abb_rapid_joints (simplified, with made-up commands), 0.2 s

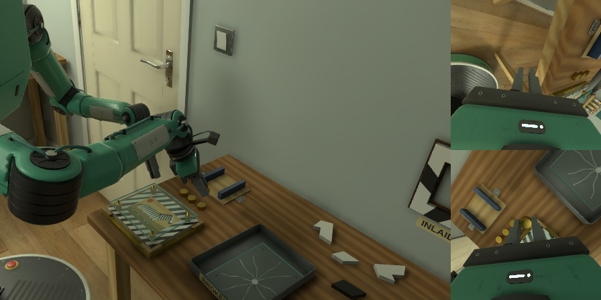R joints 79 24 -94 95 54 -69 -109, 662 -23 916, 45 12 -89, 15 -99 -6, 24. L joints 0 35 -21 119 -143 72 -98, 483 215 779, 38 -33 -86, 65 -57 51, 13. Torso joints 667. Base. Camera 713 -883 1529, 0 87 -49, 99 6 10
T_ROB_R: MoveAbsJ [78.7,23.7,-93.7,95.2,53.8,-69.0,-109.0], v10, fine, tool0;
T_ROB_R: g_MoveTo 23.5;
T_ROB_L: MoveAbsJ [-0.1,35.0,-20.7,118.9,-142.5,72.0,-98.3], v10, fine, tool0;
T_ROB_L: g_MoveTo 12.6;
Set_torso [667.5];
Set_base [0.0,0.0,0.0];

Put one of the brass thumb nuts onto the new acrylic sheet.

T_ROB_R: MoveAbsJ [82.1,23.4,-96.5,92.1,68.5,-70.8,-135.4], v150, fine, tool0;
T_ROB_R: g_MoveTo 0.4;
T_ROB_L: MoveAbsJ [-0.1,35.0,-20.8,118.8,-142.6,71.9,-98.4], v10, fine, tool0;
Set_torso [668.3];
Set_base [0.1,0.0,0.0];
